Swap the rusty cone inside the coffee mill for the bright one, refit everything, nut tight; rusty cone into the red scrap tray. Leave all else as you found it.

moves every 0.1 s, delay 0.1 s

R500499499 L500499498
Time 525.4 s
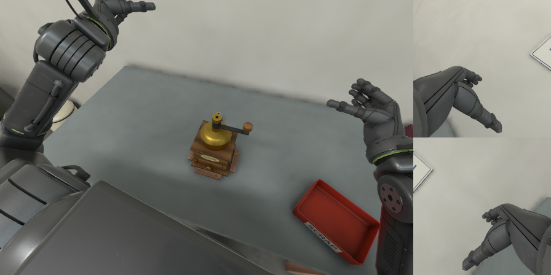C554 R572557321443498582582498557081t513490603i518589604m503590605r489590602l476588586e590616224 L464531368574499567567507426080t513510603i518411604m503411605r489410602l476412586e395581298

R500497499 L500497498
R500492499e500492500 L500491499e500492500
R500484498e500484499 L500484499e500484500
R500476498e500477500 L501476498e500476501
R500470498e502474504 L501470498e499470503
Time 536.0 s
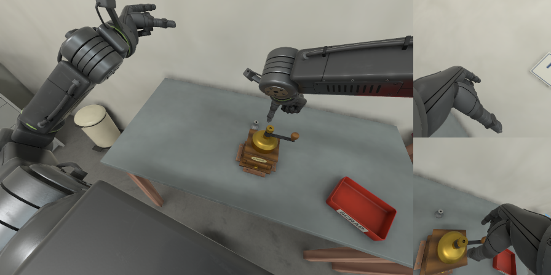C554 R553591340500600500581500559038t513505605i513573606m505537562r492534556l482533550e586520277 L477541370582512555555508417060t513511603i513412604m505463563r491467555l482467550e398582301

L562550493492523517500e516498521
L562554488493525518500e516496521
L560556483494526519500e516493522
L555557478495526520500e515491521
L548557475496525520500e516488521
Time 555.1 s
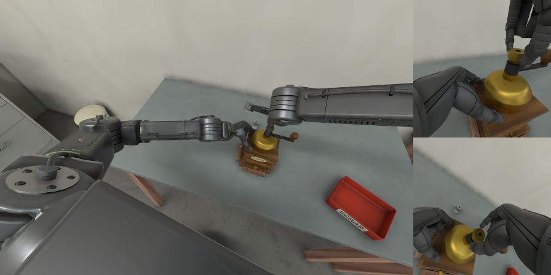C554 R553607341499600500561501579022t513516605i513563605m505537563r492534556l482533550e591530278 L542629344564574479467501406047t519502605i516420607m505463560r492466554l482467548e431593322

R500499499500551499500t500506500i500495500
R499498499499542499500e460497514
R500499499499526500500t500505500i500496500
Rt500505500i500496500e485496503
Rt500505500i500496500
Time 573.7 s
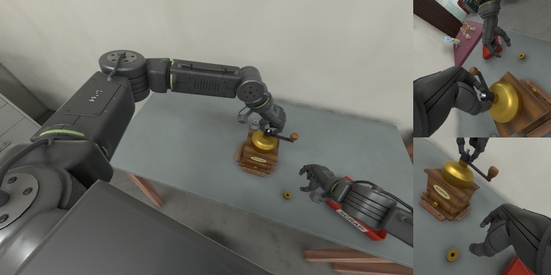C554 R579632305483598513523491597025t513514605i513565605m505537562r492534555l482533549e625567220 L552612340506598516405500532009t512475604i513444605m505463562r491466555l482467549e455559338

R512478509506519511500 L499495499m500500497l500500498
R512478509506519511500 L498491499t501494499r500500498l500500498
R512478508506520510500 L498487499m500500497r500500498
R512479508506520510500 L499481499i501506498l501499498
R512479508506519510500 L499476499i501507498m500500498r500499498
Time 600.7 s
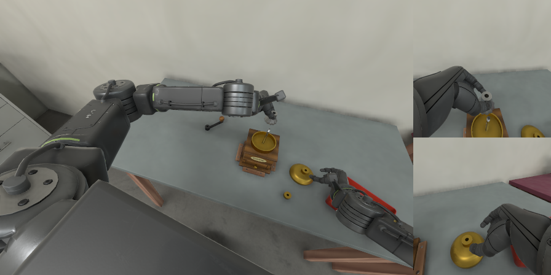C554 R597638313471577558589500545024t512514605i512565605m505536562r491534556l482533550e622576217 L551596344565576492488500401007t512475604i513448605m506462553r492465547l482465543e446574334

L499511492e501506498
hold
hold
L499500499
hold
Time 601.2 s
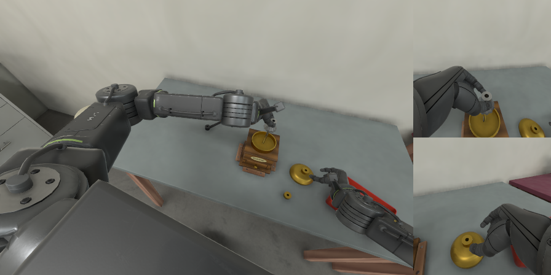C554 R597638313471577558589500545024t512514605i512565605m505536562r491534556l482533550e622576217 L551600340565576492488499401007t512475604i513448605m506462553r492465547l482465543e446577333

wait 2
R499499499
Lt503488497r499499500
hold
R498499499
hold
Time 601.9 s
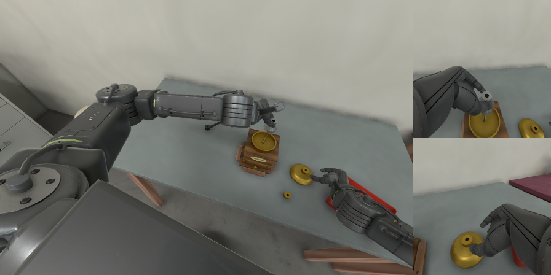C554 R597638313471577558589500545024t512514605i512565605m505536562r491534556l482533550e622576217 L551600340565576492488499401007t513475604i513448605m506462553r491464547l482465543e446577333

hold
R499499499
hold
R498501501 L498500499501500499500
R496505505 L498501499501500498500
R493511510 L498503499501500497500
R491515514 L498505500501500497500
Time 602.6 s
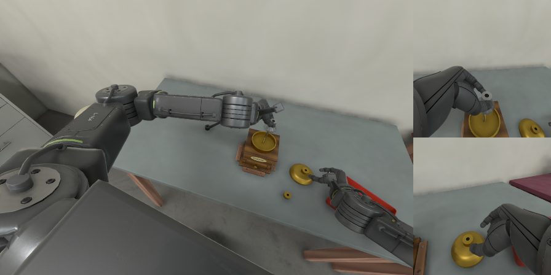C554 R596638314471577558589500545024t512514605i512565605m505536562r491534556l482533550e622577218 L551600340565575492488500401007t513475604i513448605m506462553r491464547l481465543e445577333

R492517513 L498506500
R494516510t500503500i500497500 L498506500
R496512505t500505500i500495500 L499504499
R497507502t500505500 L499502499
R498503501t500505500i500495500
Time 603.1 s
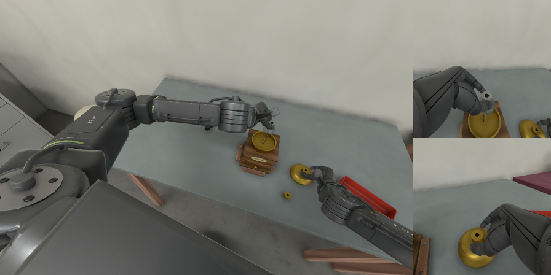C554 R593645319471577558589500545021t512516605i512563605m505536562r491534556l482533550e619583223 L551603341567574493488501401007t513475604i513448605m506462553r491464547l481465543e444579332

R499501500t500505500i500495500
Rt500504500i500495500
Rt500505500i500495500
Rt500505500i500495500
Rt500501500i500498500
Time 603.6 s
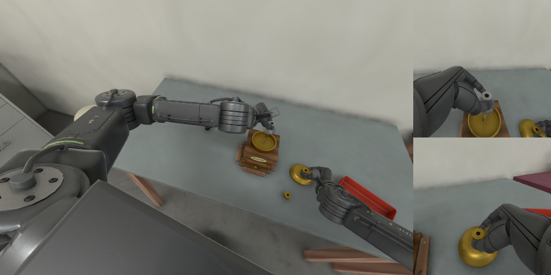C554 R593647320471577558589500545011t513523605i512556606m505536562r491534556l482533550e619583224 L551603341567574493488501401007t513475604i513448605m506462553r491464547l481465543e444580332

Rt500504498i501495498r500500499
Rt501509497i502490497m500500498r500500497l500500498
Rt501513496i502488496m500500497
Rt501512497
Rm500500497r500500498l501500498
Rm500500497r500500498
R499498499r500500498l501500498 L499500499
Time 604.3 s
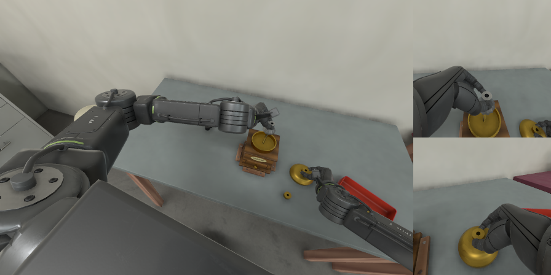C554 R593647320471577558589500545009t513524604i513554605m505536559r491534553l482533548e619583224 L551603341567574493488501401007t513475604i513448605m506462553r491464547l481465543e444580332

Rm500500497r500500498l500500498 L499501499
L499505499
R499497499m500500498r500500498l500500498 L499507499
R499496499m500500498r500501498l500501498e501496503 L499507499
R499492500 L499505499t501488496
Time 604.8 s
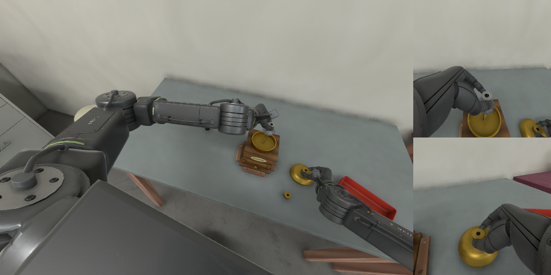C554 R593646319471577558589500545009t513524604i513554605m505537555r492534550l482533545e619583224 L551605340567574493488501401007t514475604i513448605m506462553r491464547l481465543e444581332

R500483500
R500471499t502512497m500501499r500501499l500501499 L499501499
R500458498499498500500
R500447498500496500500
R501441498500494500500e511468490
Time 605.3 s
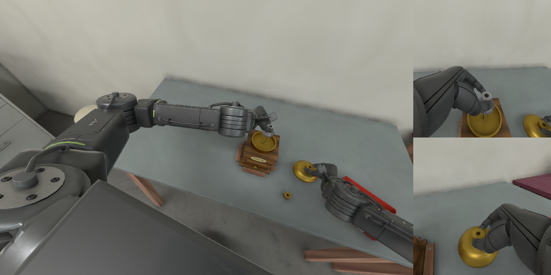C554 R593637319471577557589500545010t513524604i513554605m505537553r492535548l482535543e621579223 L551607340567574493488501401007t513475604i513448605m506462553r491464547l481465543e444582331

R501440498500492500500e511466488
R502440498500490501500e509466486
R502440498501490501500
R502442498501490500500
R501447498501491500500
